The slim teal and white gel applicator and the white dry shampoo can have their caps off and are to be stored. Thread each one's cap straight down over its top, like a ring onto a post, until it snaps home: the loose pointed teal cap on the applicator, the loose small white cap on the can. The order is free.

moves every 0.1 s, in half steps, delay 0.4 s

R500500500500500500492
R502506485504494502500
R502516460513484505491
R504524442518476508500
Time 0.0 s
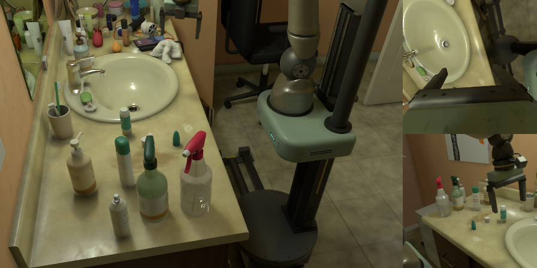C540 R485654557494599511600507493110e571566526

R505528434519474509492
R505528431521472508500
R505528428522472510492
R505528428521472511500
R505528431521472508491
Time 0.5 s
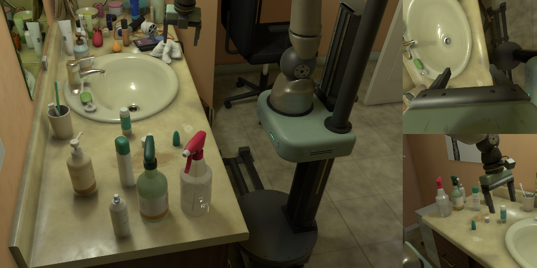C540 R486658548488597520599511507085e575565525

R503528429521472508500
R502528428521472508492
R505528428519472509500
R503528429519472509495
R503526429522472510500
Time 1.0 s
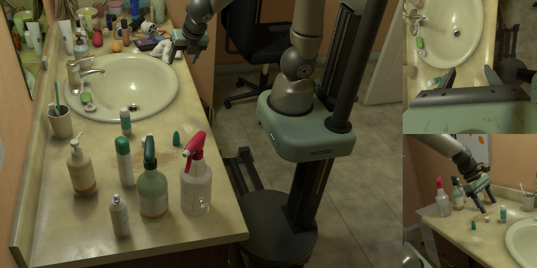C540 R488666528472590534592515535068e579565523

R503526427522472510500
R502528425521472508500
R502530428521472508500
R499534431519472509500
R498538432519472509500
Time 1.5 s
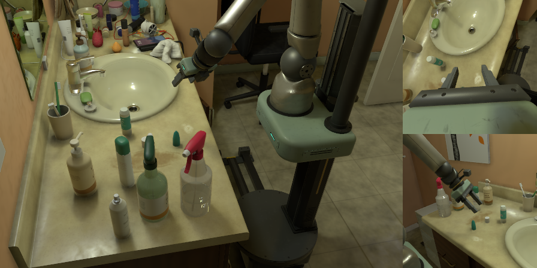C540 R489673508454579541578513562055e574565518

R494546437521474508500
R490552444518476508500
R486554461511482506500
R484552482506492503500
R487536495
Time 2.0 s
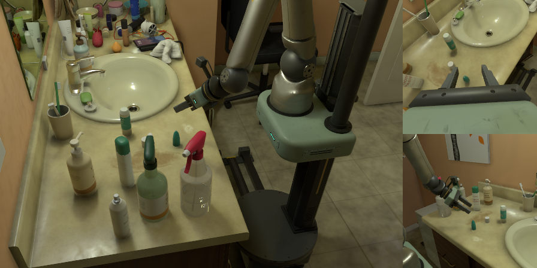C540 R489683489437566541558505582055e560569507

R494516500
hold
hold
R500502503500500500495
R495522510
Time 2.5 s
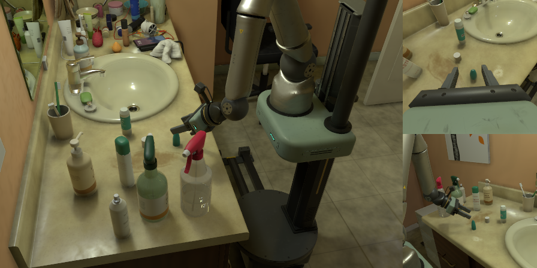C540 R486695482430560539549500587055e545578494

R491544517500500500489
R486550518
R488544514500500500495
R491534508
R494522505
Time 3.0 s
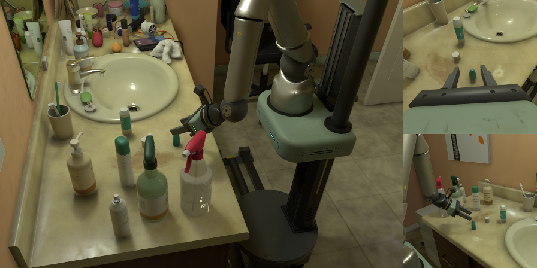C540 R485698483430560539549500587044e543579493

R497510503
hold
hold
R500500500500500500476
hold
